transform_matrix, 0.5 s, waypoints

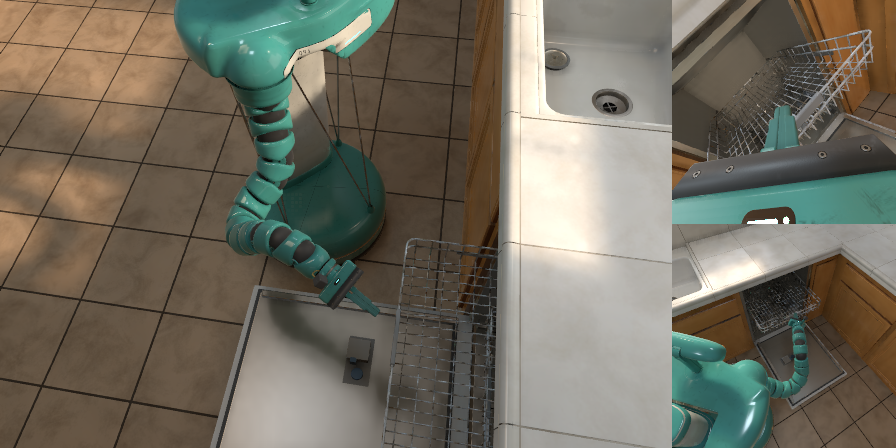R 713 -273 735, 93 29 -24, 19 -91 -37, 0. Camera 1096 -596 1925, -45 28 -85, 57 82 -4
matrix: 0.325 0.191 0.926 0.713 -0.299 -0.908 0.293 -0.273 0.897 -0.372 -0.238 0.735; gripper: 0.000

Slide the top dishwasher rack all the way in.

matrix: 0.326 0.191 0.926 0.713 -0.299 -0.908 0.293 -0.273 0.897 -0.372 -0.239 0.683
